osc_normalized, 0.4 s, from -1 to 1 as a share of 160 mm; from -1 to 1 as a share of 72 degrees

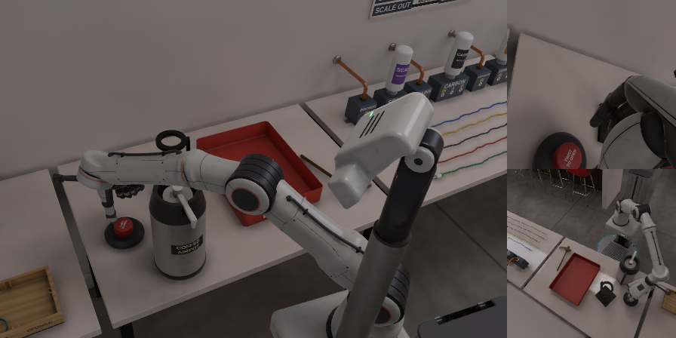R 657 479 896, -2 0 -100, 91 -42 -1, 49, tips 21 18 177, 21 114 178, 9 62 105, -14 57 93, -30 56 84. Base. Camera -403 531 1986, 68 -30 -67, -35 -93 7

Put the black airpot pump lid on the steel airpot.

[0.002, -0.001, -0.168, 0.002, -0.003, -0.003, 0.28, 0.000, 0.000, 0.000, 0.000, 0.000, 0.000, 0.000, 0.000, 0.000, 0.000, 0.000, 0.000, 0.000, 0.000, 0.000, 0.000, 0.000, 0.000]
